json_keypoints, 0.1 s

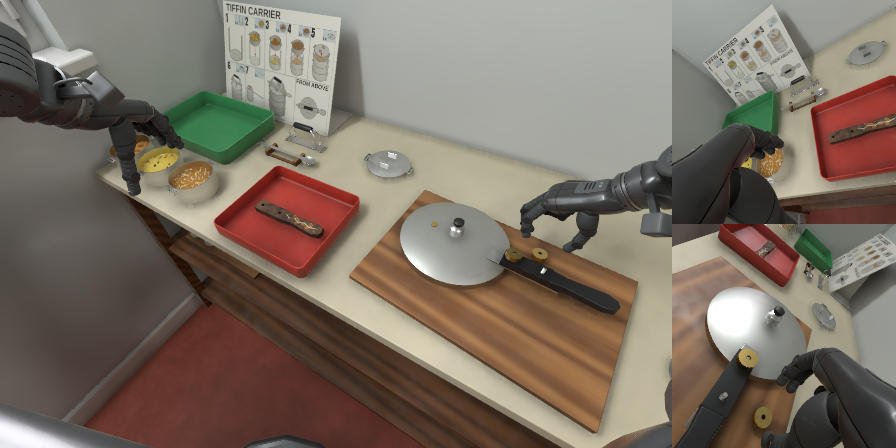R 572 -463 875, 0 -1 -100, 45 89 0, 52, tips 15 13 124, 24 80 126, 7 80 126, -10 40 66, -21 39 60. L 466 192 1051, 0 0 -100, -100 0 0, 96, tips 15 12 123, 21 -106 124, 4 -106 125, -13 -107 122, -28 -104 102. Base. Camera 118 -206 1368, 64 20 -75, 23 -97 -7
{"right": {"points": [572.1, -462.1, 995.3, 555.9, -494.8, 875.5, 588.4, -430.6, 875.2], "thumb": [14.8, 13.5, 124.4], "index": [24.1, 80.5, 125.7], "middle": [6.5, 80.2, 125.7], "ring": [-9.8, 40.5, 66.1], "little": [-21.1, 38.8, 59.6]}, "left": {"points": [466.3, 191.3, 1171.4, 408.1, 191.6, 1051.5, 524.1, 191.7, 1051.3], "thumb": [15.1, 12.0, 123.1], "index": [21.1, -105.7, 124.2], "middle": [4.0, -106.2, 125.3], "ring": [-12.5, -106.9, 121.6], "little": [-28.1, -104.4, 102.2]}, "base": [0.0, 0.0, 0.000]}

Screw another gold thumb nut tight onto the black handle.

{"right": {"points": [573.6, -463.7, 976.5, 561.1, -497.9, 856.7, 586.6, -430.7, 856.4], "index": [24.1, 80.6, 125.7], "ring": [-9.9, 40.3, 65.8], "little": [-20.8, 38.7, 59.7]}, "left": {"points": [467.3, 192.3, 1170.9, 409.0, 192.3, 1051.1, 525.0, 192.4, 1050.8]}}
